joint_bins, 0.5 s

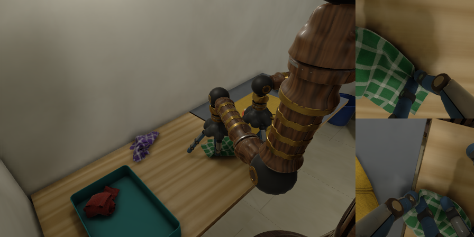R joints 72 39 -128 110 29 -85 2, 419 -137 56, 0 0 -100, 54 84 0, 0, tips 0 -6 181, 115 0 177, 0 11 184, -115 0 177. L joints 4 3 -33 92 1 -93 -11, 504 21 32, 1 0 -100, -76 65 0, 0, tips 0 11 182, 126 0 173, -1 -5 182, -129 0 171. Torso joints 597. Base. Camera -43 625 778, 67 -48 -57, -63 -78 -8

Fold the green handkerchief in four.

128 128 128 128 128 128 128 1 128 128 128 128 128 128 128 128 128 128 128 128 128 128 129 139 128 117 128 0 128 128 128 125 128 129 128 128 128 133 128 130 128 128 128 128
